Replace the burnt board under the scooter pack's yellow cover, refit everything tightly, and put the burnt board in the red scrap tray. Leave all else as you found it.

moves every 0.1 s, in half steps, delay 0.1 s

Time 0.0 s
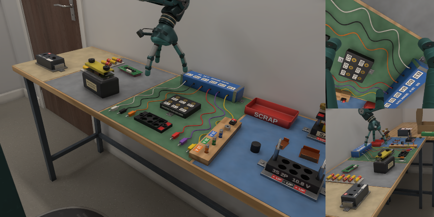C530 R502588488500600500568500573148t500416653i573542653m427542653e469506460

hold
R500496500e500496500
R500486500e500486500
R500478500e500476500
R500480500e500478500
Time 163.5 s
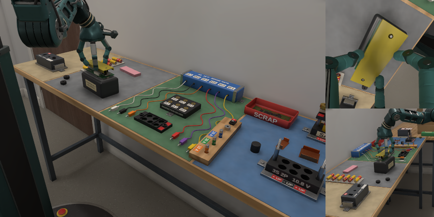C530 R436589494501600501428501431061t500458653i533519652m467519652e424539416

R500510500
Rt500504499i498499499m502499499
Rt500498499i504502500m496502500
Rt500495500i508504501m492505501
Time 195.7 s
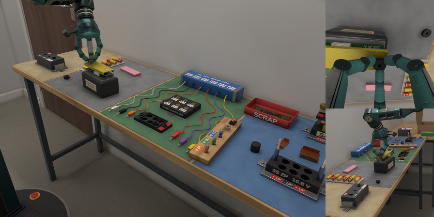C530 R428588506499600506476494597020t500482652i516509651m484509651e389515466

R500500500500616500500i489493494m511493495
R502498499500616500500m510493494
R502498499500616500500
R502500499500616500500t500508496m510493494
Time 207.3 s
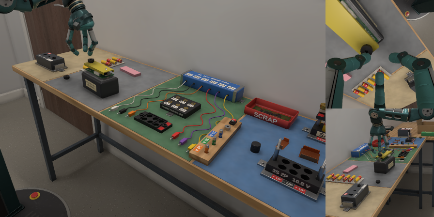C530 R420581510495600502408495540040t500472653i525514653m475514653e376526457

R449508527500464500500
R449512527500464500500
R450514526500464500500
R452518525501464502500
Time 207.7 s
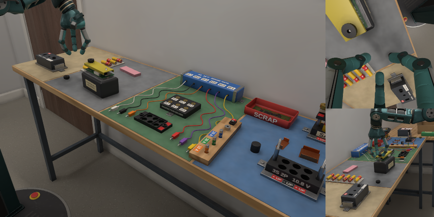C530 R409583516495600500401495515040t500472653i525514653m475514653e371528457

R454524524501464502500
R457530522500464500500
R460536520500464500500
R466544518501464502500
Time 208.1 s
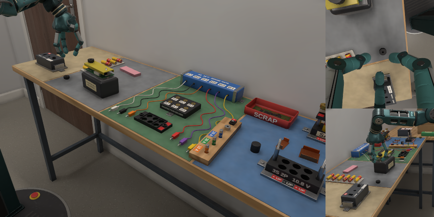C530 R400588521495600499401495489040t500472653i525514653m475514653e367529456

R473550513501464502500
R481552511502466499500
R487550506502468499500
R495542503502476499500
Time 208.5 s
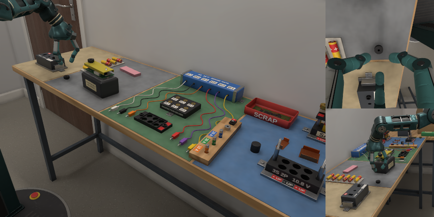C530 R394597524495600498407495464040t500472653i525514653m475514653e364529455

R500532500501484502500
R501518502
hold
R500500500502500499500
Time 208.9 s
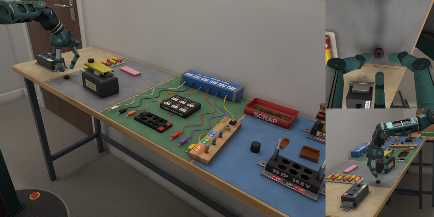C530 R393604524495600497412494452040t500472653i525514653m475514653e365529455

hold
hold
R500518500t500502500i498499500m502499500
R501536497t500505498i495497498m505497498
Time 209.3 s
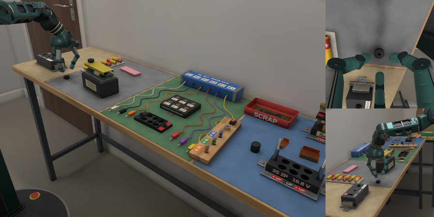C530 R393604524496600498412495452040t500472653i525514653m475514653e365530455

R501544497t500501500i498499500m502499500
R502538499
R500530500
R500520500500500500500
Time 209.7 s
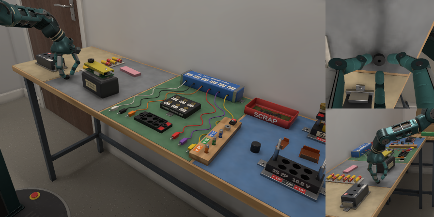C530 R393612524495600498412495452035t500474652i522513652m478513652e365528458

hold
R500502500
hold
Rt500504500i498499500m503499500
Rt500506500i496497500m504497500
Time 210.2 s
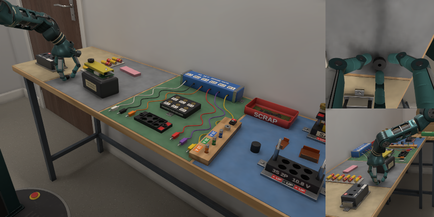C530 R393615524495600498412495452036t500474653i523513652m477513653e366527460

hold
Rt500506500i496497500m505497500
Rt500505500i496497500m505497500
Ri496497500
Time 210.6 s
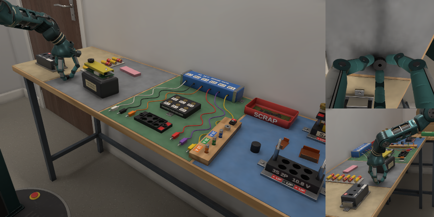C530 R393615524495600498412495452025t500480653i519511653m482511653e366527460

Rt500503498i496498498m504498498
Rt500506496i492495495m508495495
Rt500509496i489494494m511494494
hold
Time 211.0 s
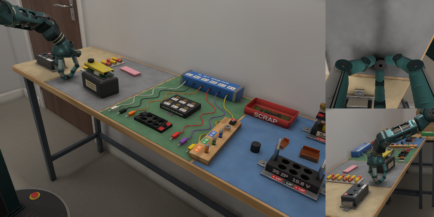C530 R393615524495600498412495452020t500482652i517510652m484509652e366527460

Rt500508497
hold
hold
R500492500
R500482500
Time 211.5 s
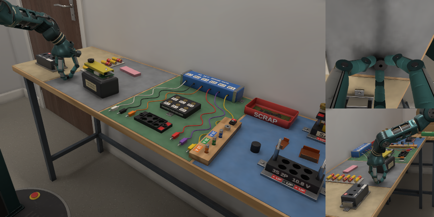C530 R393615524495600498412495452019t500483652i516509652m484509652e366527460

R500474500
R499472498
R500482500
R500492500
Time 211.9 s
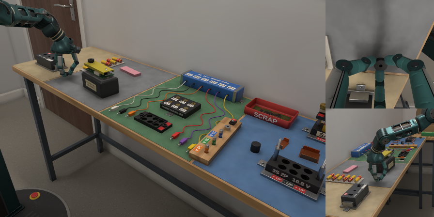C530 R393610524495600498412495452019t500483652i516509652m484509652e365529457

hold
hold
R503474498
R508444494
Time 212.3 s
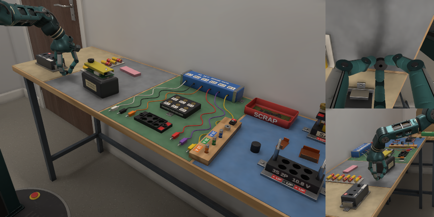C530 R393609524495600498412495452019t500483652i516509652m484509652e365529457

R523418484
R537410473500502500500
R555416460
R569430451497502499500
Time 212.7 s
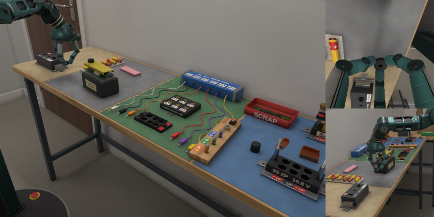C530 R398595521496600498412495453019t500483652i516509652m484509652e365532451

R581446445497502499500
R588460441
R590472437500502500500
R592480436500502500500
